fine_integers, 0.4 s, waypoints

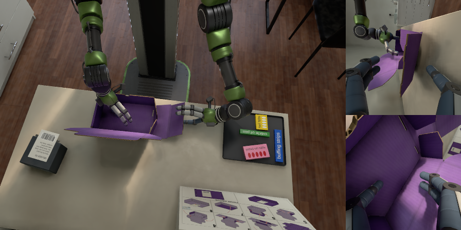R 503 -39 50, 42 49 -76, 47 60 65, 77, tips 0 -52 144, 12 43 147, -12 42 146. L 475 202 77, 6 -98 -17, -1 17 -98, 99, tips 0 59 145, 12 -57 147, -12 -58 147. Base. Camera 879 194 1034, -39 -3 -92, -12 99 2
50323,-3886,5013,9055,25775,9337,7708,0,-5170,14368,1152,4261,14658,-1151,4236,14644,47539,20227,7662,-723,23743,-19898,9909,0,5866,14525,1152,-5738,14657,-1151,-5768,14666,0,0,0

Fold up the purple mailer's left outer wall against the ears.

49826,-2922,3373,9185,25619,9953,9283,0,-6664,14431,1152,4257,14658,-1152,4274,14645,47641,20416,7600,-738,23763,-19913,9933,0,5858,14578,1152,-5774,14652,-1152,-5764,14647,-7,29,7
